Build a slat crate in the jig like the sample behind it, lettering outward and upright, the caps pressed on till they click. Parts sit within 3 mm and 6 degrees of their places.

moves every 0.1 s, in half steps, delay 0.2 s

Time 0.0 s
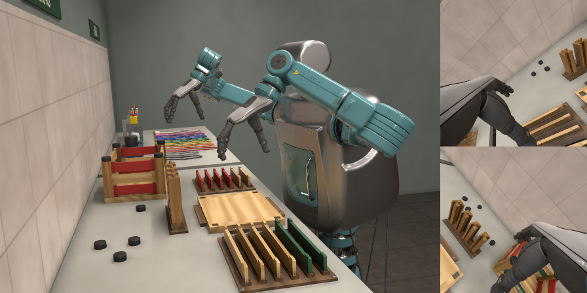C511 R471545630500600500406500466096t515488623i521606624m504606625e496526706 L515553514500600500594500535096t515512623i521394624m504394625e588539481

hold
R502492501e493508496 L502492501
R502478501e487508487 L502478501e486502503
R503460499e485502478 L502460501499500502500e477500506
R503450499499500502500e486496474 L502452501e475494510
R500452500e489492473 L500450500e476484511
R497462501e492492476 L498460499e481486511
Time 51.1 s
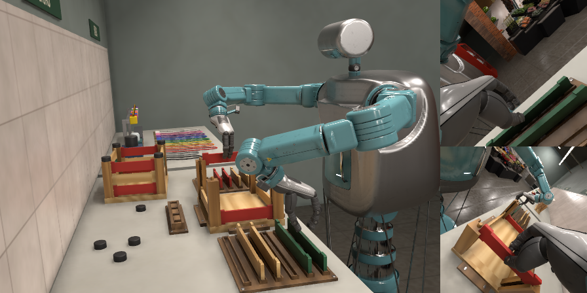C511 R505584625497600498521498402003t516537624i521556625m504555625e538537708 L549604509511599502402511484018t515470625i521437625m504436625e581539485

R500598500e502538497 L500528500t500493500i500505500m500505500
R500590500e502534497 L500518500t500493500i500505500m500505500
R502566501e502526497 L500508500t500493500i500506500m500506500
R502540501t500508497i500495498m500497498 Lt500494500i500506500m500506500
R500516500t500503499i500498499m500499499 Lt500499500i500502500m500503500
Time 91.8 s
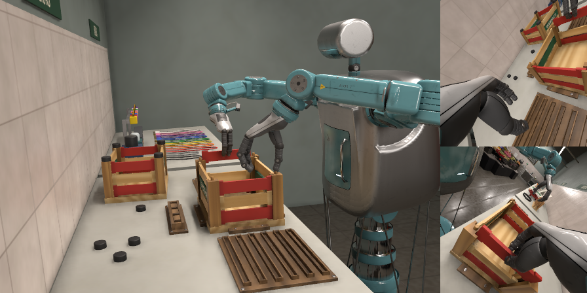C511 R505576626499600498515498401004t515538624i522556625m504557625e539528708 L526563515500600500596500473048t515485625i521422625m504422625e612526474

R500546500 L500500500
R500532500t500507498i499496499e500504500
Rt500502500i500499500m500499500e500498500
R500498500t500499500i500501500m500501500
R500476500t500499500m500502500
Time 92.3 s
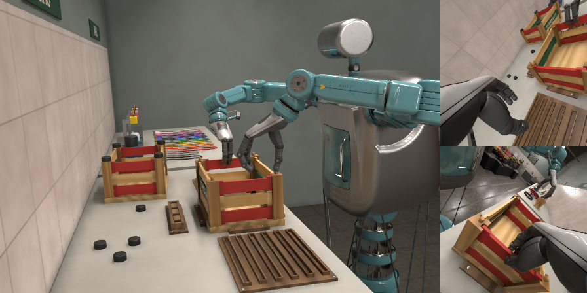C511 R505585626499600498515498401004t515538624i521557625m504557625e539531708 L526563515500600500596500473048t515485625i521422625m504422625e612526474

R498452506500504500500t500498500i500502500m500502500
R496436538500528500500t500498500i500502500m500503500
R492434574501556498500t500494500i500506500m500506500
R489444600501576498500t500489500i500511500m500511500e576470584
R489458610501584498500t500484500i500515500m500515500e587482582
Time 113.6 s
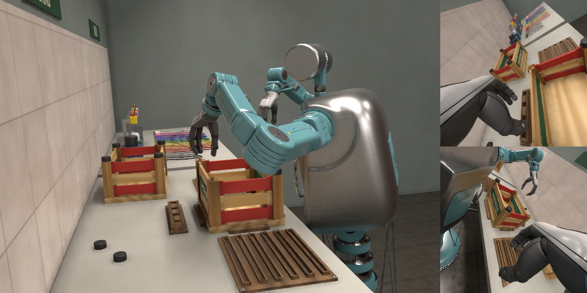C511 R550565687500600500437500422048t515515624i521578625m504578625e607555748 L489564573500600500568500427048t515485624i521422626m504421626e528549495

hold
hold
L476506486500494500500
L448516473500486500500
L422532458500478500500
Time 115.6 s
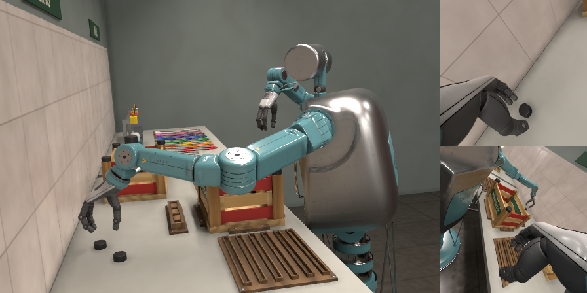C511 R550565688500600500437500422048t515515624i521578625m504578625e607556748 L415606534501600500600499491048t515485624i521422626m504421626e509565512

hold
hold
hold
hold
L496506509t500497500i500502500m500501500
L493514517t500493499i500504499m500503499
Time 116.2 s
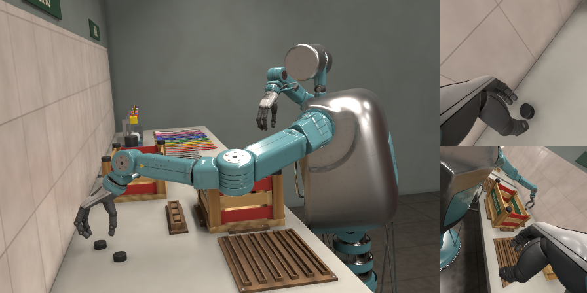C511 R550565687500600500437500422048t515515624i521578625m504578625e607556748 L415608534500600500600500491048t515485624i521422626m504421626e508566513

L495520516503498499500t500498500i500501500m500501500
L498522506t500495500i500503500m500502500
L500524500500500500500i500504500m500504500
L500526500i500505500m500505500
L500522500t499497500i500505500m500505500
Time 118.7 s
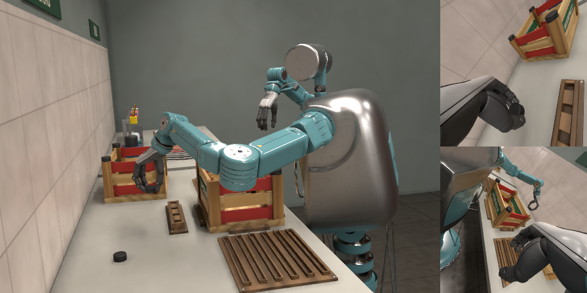C511 R550565687500600500437500422048t515515624i521578625m504578625e607556748 L451586582500600500587500451026t515474624i521434625m504432625e509562511

L572452591501524498500
L573452589501524498500
L573452589500524500500
L573456589500524500500e460480572
L570460587501524498500e464478570
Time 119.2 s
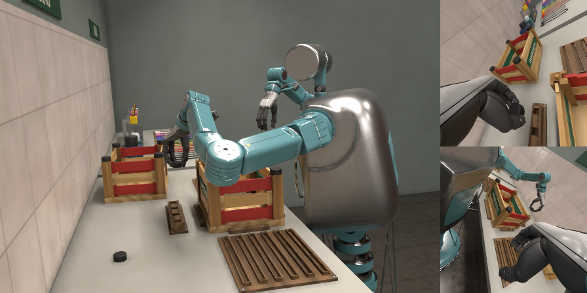C511 R550565687500600500437500422048t515515624i521578625m504578625e607556748 L469575603500600500576500435026t515474624i521434625m504432625e499561524

L556470568501520498500
L540482548500514500500t500492498i500505499
L523500527t500493499i500504499m500503499
L512514515501504498500t500494499
L504520505
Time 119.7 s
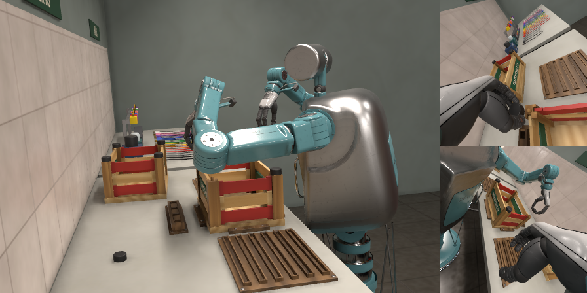C511 R550565688500600500437500422048t515515624i521578625m504578625e607555748 L482568619499600500565500424026t515474624i521434625m504432625e493557538

L500518500t501493499
hold
L500504500
hold
hold
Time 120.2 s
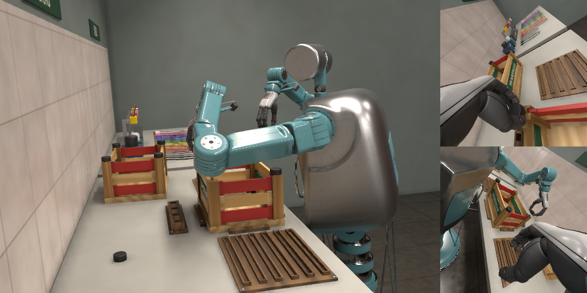C511 R550565687500600500437500422048t515515624i521578625m504578625e607556748 L483572620500600500564500423026t515475624i521434625m504432625e494559537

hold
L499502504
L501504510
L499504509
L499504504
L500512500
L502518501
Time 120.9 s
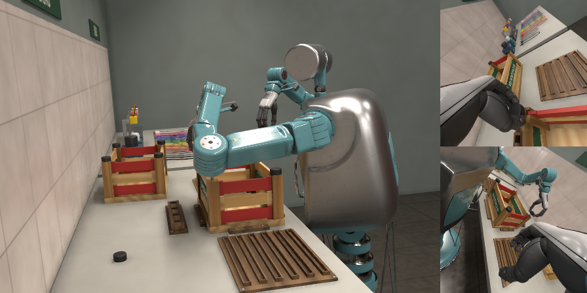C511 R550565688500600500437500422048t515515624i521578625m504578625e607556748 L483573621500600500564500423026t515475624i521434625m504432625e493560539

L500520500
L500518500
L500512500
L500506500
hold
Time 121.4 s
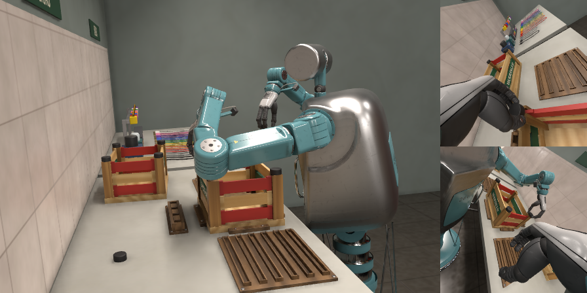C511 R550565687500600500437500422048t515515624i521578625m504578625e607556748 L483577621500600500564500423026t515475624i521434625m504432625e494562538

hold
hold
Lt500496499i500502500m500501500
L500498500t500499500i500501500m500501500
Lt500501500i500499500m500499500
L500496500t500502500i500498500m500498500
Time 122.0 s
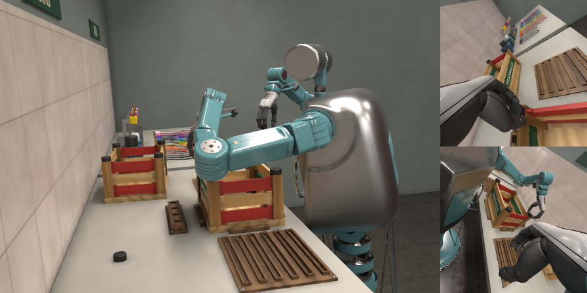C511 R550565687500600500437500422048t515515624i521578625m504578625e607556748 L483577621500600500564500423027t515475624i521434625m504432625e494562537

L500496500t500502500i500497500m500497500
L500494500t500503500i500497500m500497500
L500488500t500505500i500494500m500495500
L500482500t500496500i500502500m500503500
L500480500t500489500i500509500m500510500
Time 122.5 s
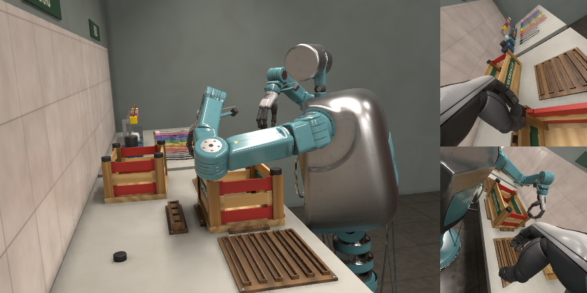C511 R550565687500600500437500422048t515515624i521578625m504578625e607556748 L483576621500600500564500423035t515479624i521429625m504428625e494561538

L500484500t500486500i500511500m500512500
L500490500t500491500i500509500
L500494500t501496499i500502499m500501499
Lt500499500i500502500m500502500
Lm500501500
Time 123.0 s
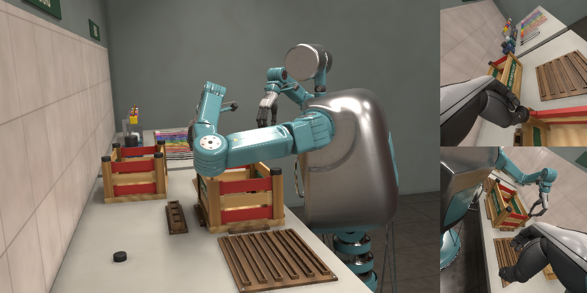C511 R550565687500600500437500422048t515515624i521578625m504578625e607556748 L483572621500600500564500423012t515466624i521440625m504438625e493560539

L500502500t500496499i500503500m500502500
Lt500498500i500501500m500502500
L500504500t500498500i500501500m500501500
L500506500t500496499i500503499m500502499
L500506500t500499500i500501500m500501500
L500508500t500496499i500502500m500502500
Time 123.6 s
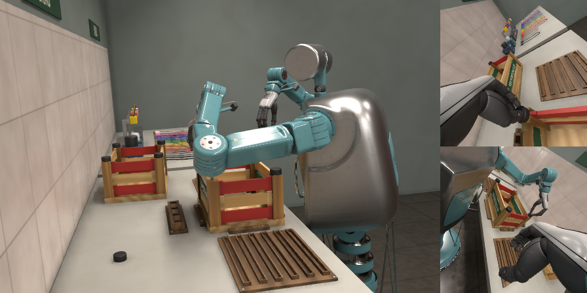C511 R550565687500600500437500422048t515515624i521578625m504578625e607556748 L483573621500600500564500423007t515463624i521442625m504441625e493560539

L500514500t500502501i500499501
L500518500t500499500i500501500m500501500
L500524500t500502500i500499500
L500530500t500502501
L498532499t500502501m500499501
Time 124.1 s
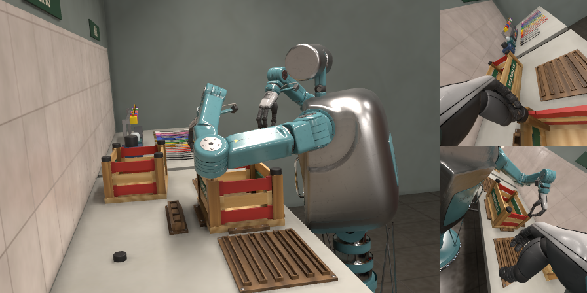C511 R550565687500600500437500422048t515515624i521578625m504578625e607555748 L483574621500600501564501423004t515462624i521444625m504443625e494561538

Lt500502501
Lt500498499i500502499m500501500
Lt501494498i500505499m500502500
L498524499t501491497i499506498m500502499
L499512497t501492498i499504499
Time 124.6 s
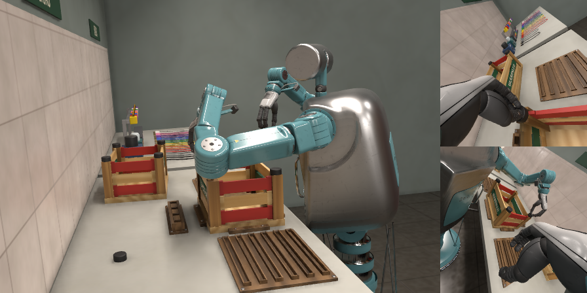C511 R550565687500600500437500422048t515515624i521578625m504578625e607556748 L483574621500600501564501423001t516461623i521446624m504444624e494561538

L494490491498494499500t500501500i500495501m500496501
L487468477499488502500t499516502i501483502m500485502
L475472450499478502500t499525502i501476501m500478501
L466496425500470500500t499523501
L455520405500470500500i500489500m500490500
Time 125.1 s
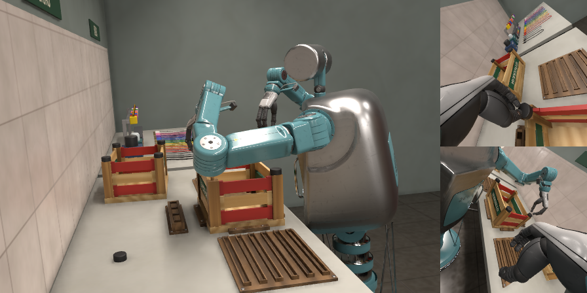C511 R550565688500600500437500422048t515515624i521578625m504578625e607556748 L479570614500600500573500431032t515476624i521429625m504428625e494558536

L448530394500476500500
L448536389500482500500e563502400
L448538389500484500500e570494405
L448540389500486500500
L448540389500490500500
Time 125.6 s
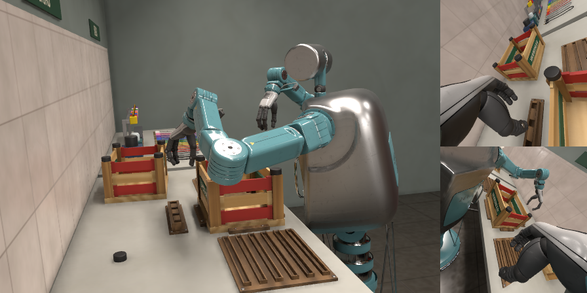C511 R550565687500600500437500422048t515515624i521578625m504578625e607555748 L467578589500600500584500446048t515485624i521422625m504422625e508559512

L448540389500490500500
L447540391499490502500
L447542391499490502500
L449542392500492500500
L450542390500490500500
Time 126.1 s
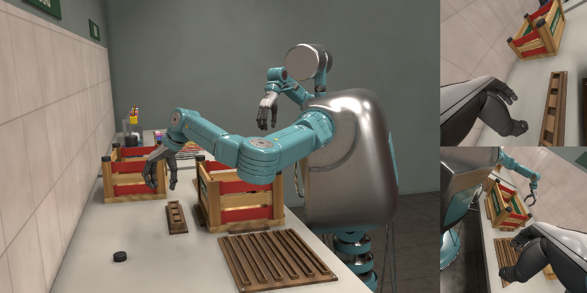C511 R550565688500600500437500422048t515515624i521578625m504578625e607555748 L452589557500600500589500454048t515485624i521422625m504422625e524555497

L448542389500490500500
L447542391500490500500
L448542394499492502500
L454542400497492501500
L459540410497492501500
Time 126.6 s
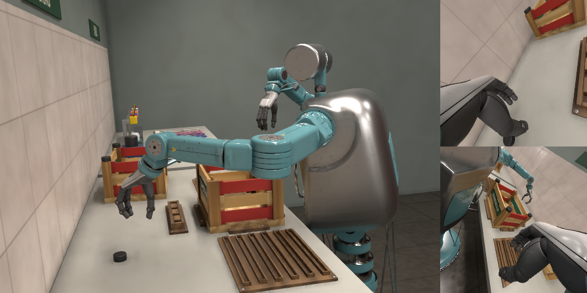C511 R550565687500600500437500422048t515515624i521578625m504578625e607555748 L439599531500600501592500461048t515485624i521422625m504422625e528553495

L469532434499494502500
L480522461
L490516482500498500500
L497514493
L498510499
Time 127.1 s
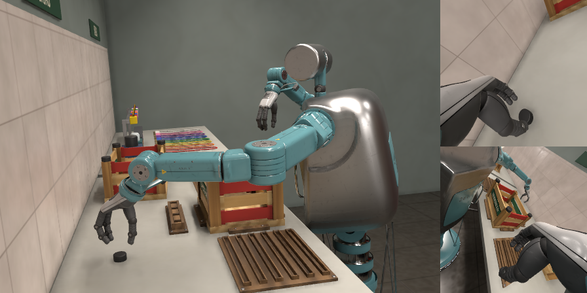C511 R550565688500600500437500422048t515515624i521578625m504578625e607555748 L432607516500600501594500465048t515485624i521422625m504422625e525557497

L500504500
hold
hold
L502514501t501498500i500501500m500501500
L503530499t501494500i500504500m500502500
L503534499i500505500m500505500
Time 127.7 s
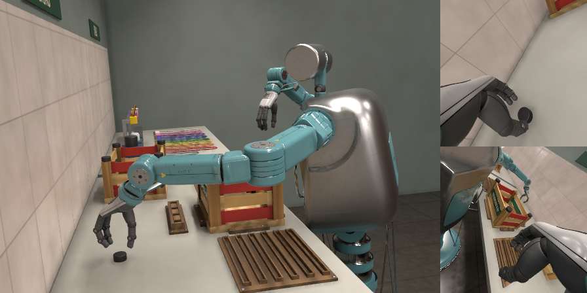C511 R550565687500600500437500422048t515515624i521578625m504578625e607555748 L432608516500600500594500465048t515485624i521422625m504422625e525557497

L500530500i500505500m500505500
L500520500t500497500i500505500m500505500
L500514500t500497500i500505500m500505500
Li500505500m500505500
Lt500497500i500506500m500505500
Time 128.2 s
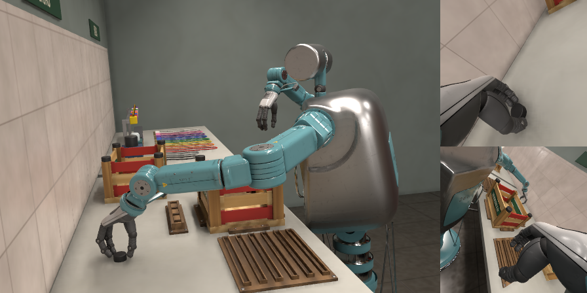C511 R550565687500600500437500422048t515515624i521578625m504578625e607555748 L432615515500600500594500465035t516479624i521429626m504428625e525559497

Lt499497500i500506500m500505500
Lt499501500i500503500m500505500
L500496500t500497499i500502499m500501499
L502488501t501492499i499503499m500501499
L513470509500504500500t501487498i499505498
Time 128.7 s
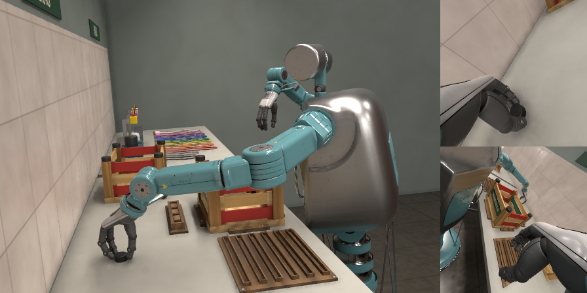C511 R550565687500600500437500422048t515515624i521578625m504578625e607555748 L432616516500600500594500465029t515479624i521435626m504434626e525559497

L530452520500512500500t501489498m500502499
L555436536500522500500t501489498i500507498m500505499
L580428550500528500500i500508498
L593426559500534500500e560440475
L596428561500536500500t500490498e555452481
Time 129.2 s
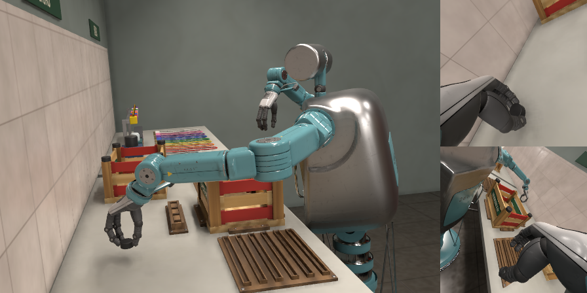C511 R549565687500600500437500422048t515515624i521578625m504578625e607555748 L441605521500600500589500455027t516476624i521435625m504433625e533549492

L597430564501536498500
L597430564501536498500
L598430562501536498500
L598430562501536498500
L598432562501538498500
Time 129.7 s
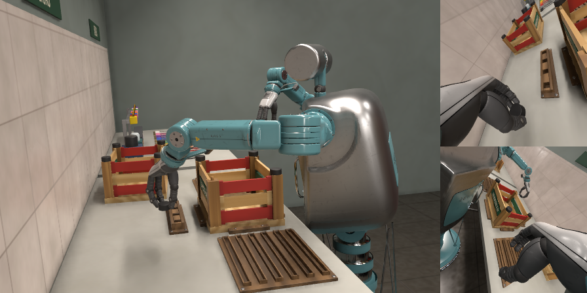C511 R550565688500600500437500422048t515515624i521578625m504578625e607556748 L469584539499600499569500427027t516476624i521435625m504433626e548538488

L595436563501536498500
L582446554501532498500
L563460542501524498500
L540484526502516497500
L520504513501508498500
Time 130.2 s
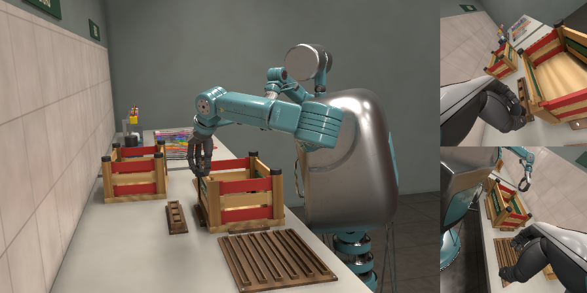C511 R550565688500600500437500422048t515515624i521578625m504578625e607556748 L491569553499600499545500411027t516476624i521435625m504433626e555536488

L507518504501504498500
L502520501
L500512500
L500504500
hold
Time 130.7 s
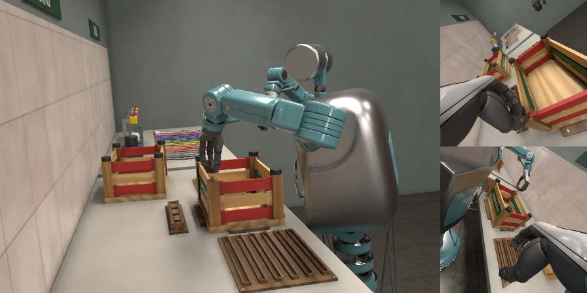C511 R550565687500600500437500422048t515515624i521578625m504578625e607556748 L494572555500600500542500409027t516476624i521435625m504433626e556536487

hold
L500504500
L501508503
L501512503
L500514500
L500516500
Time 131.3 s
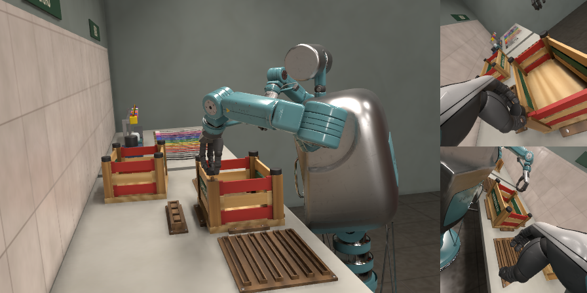C511 R550565687500600500437500422048t515515624i521578625m504578625e607556748 L494573555500600500542500409027t516476624i521435625m504433626e556536487

L500516500
L500512500
L500506500
L500502500
Lt499489498i500506499
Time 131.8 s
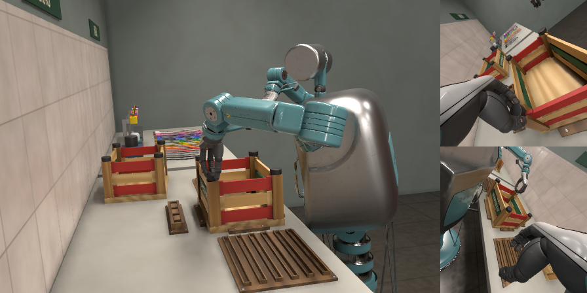C511 R550565687500600500437500422048t515515624i521578625m504578625e607556748 L494577555500600500542500409027t516476624i521435625m504433626e556535487

hold
hold
hold
Lt500495499i499503499m500503499
L500498500t501500500i500499500m500501500
L500496500t500501500m500499500
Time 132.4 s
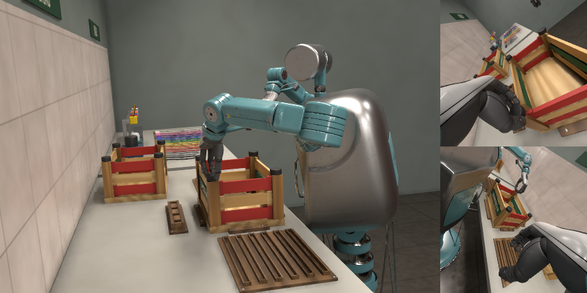C511 R550565687500600500437500422048t515515624i521578625m504578625e607556748 L494577555500600500542500409027t515476624i522435626m504433626e556535487

Lt500501500i500498500m500498500
L500496500t500502500i500498500m500497500
L500494500t500503500i500497500m500497500
L500488500t500506500i500491500m500493500
L500482500t500495500i499504500m501505499
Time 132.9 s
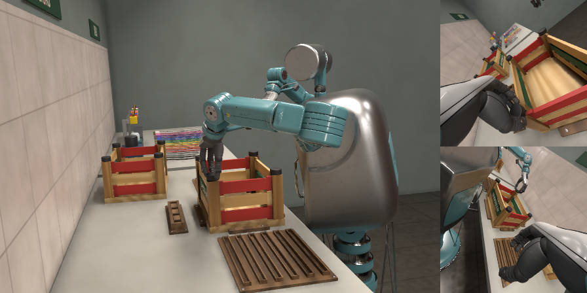C511 R550565687500600500437500422048t515515624i521578625m504578625e607556748 L494576555500600500542500409032t515479624i522433626m503431626e556536487

L500484500t500488500i499511500m501512499
L500488500t500486500i500514500
L500494500t500488500i500507500m500505500
L500496500t500496500i500504499m500505500
Lt500496500m500503500
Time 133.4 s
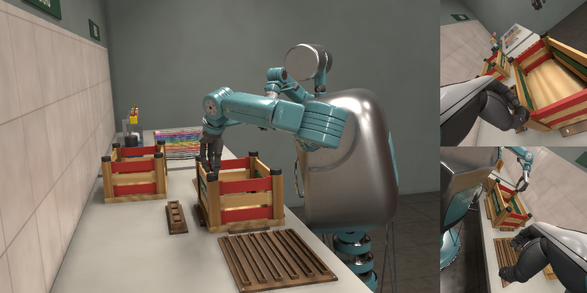C511 R550565687500600500437500422048t515515624i521578625m504578625e607556748 L494572555500600500542500409013t515468625i521441626m504439625e556536487

Lt500497499i500504499m500502500
L500502500t500498500i500500501m500501500
Lt500499500i500499500
L500504500i500499500
L500504500
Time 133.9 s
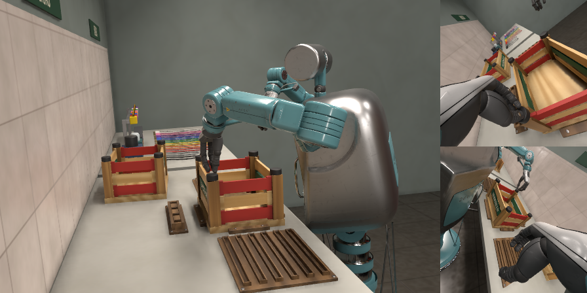C511 R550565687500600500437500422048t515515624i521578625m504578625e607556748 L494572555500600500542500409006t515464625i521443626m504442625e556536487

L500506500
L500508500
L500514500
L500520500
L500526500
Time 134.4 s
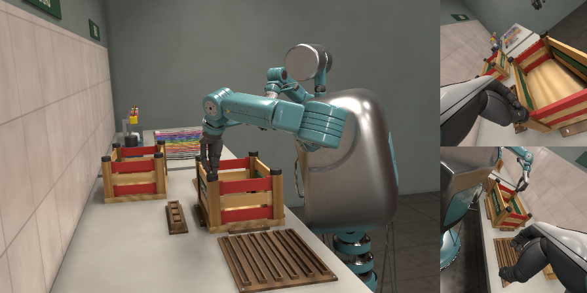C511 R550565688500600500437500422048t515515624i521578625m504578625e607555748 L494574555500600500542501409006t516464625i521443625m504443625e556536487

L500530500
L500532500t499500500
hold
hold
hold
L498526499
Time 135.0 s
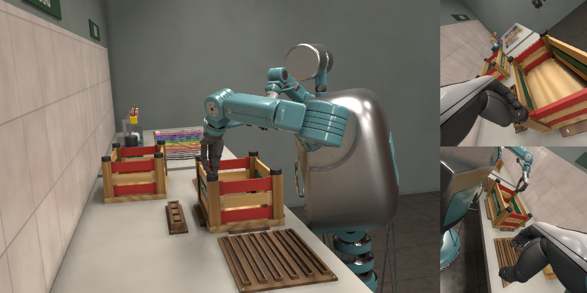C511 R550565688500600500437500422048t515515624i521578625m504578625e607556748 L494574555499600500542501409006t515464624i521443625m504443625e556535487

L497514501t499504500i500496500m499496500
L491490506499498497500t499510501i500489500m499489500
L483464515500494500500t499518501i500481500m499481500
L462452535501484503500t500520500i500480500m500481500
L444458552499476502500t501513500i500488500m501488500
L432472563500470500500m501496500
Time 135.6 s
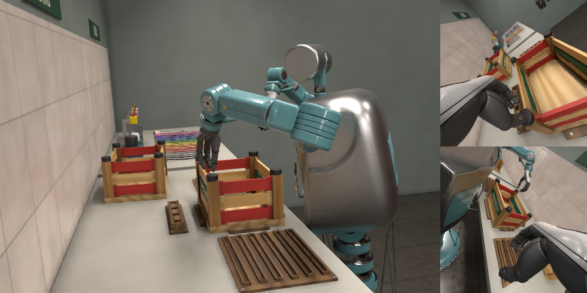C511 R550565687500600500437500422048t515515624i521578625m504578625e607556748 L490568559500600499547500412038t514479625i521426625m503426625e549537488

L431478560503470499500e350606564
L443484551502474501500
L459490540499480502500
L476500525499488502500t500499500
L487504513500494500500
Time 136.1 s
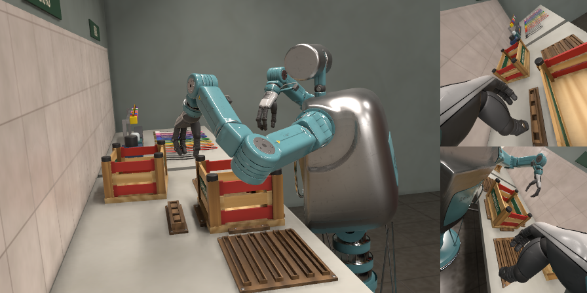C511 R550565688500600500437500422048t515515624i521578625m504578625e607555748 L474563573500600500567500426049t515485625i521421625m504422625e517557503

hold
hold
hold
hold
hold
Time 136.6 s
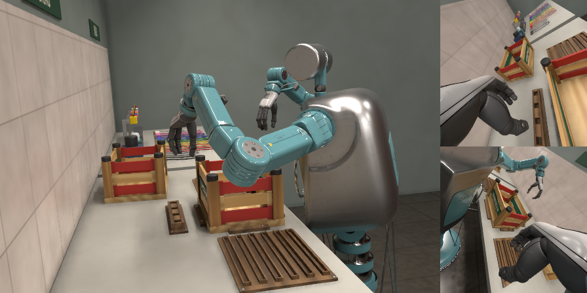C511 R550565687500600500437500422048t515515624i521578625m504578625e607555748 L473563574500600500568500427048t515485625i521421625m504422625e515558505

hold
hold
hold
hold
hold
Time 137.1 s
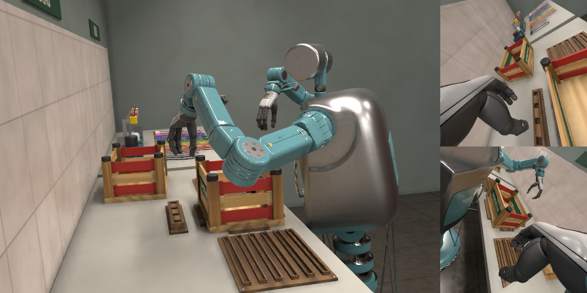C511 R550565687500600500437500422048t515515624i521578625m504578625e607555748 L473563574500600500568500427048t515485625i521421625m504422625e515558505

done
